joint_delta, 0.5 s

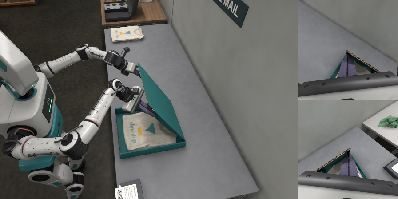R joints 113 24 -95 80 69 -84 101, 668 -157 371, 66 -18 -73, -58 -74 -34, 2. L joints 101 21 -76 78 55 -93 95, 671 140 373, 67 16 -73, 56 -75 34, 2. Torso joints 376. Base. Camera 517 -763 1181, 14 65 -75, 98 -20 1

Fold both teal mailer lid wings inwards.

R496471509459502476565501 L498472509462489482570501
